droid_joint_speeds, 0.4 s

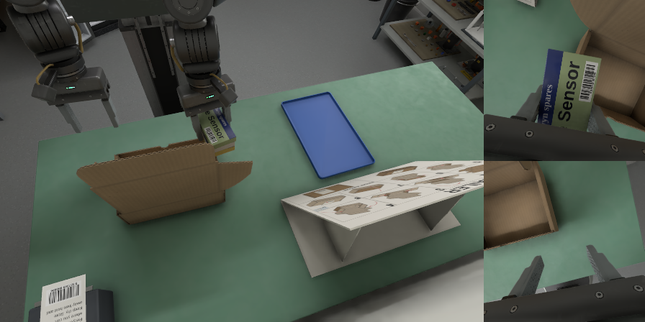R joints 117 16 -115 130 -66 -3 22, 443 -133 150, 23 -1 -97, -2 -100 0, 70. L joints 112 14 -115 114 -68 -1 17, 509 123 136, 24 4 -97, 16 -99 0, 58. Torso joints 742. Base. Camera 872 77 629, -47 16 -87, 25 97 4

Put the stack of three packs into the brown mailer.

[0.00, -0.01, 0.00, 0.00, 0.00, 0.01, 0.01, 0.36, -0.01, -0.29, 0.05, -0.10, 0.06, 0.03, -0.12, 0.49, -0.001, 0.000, 0.000, 0.000]
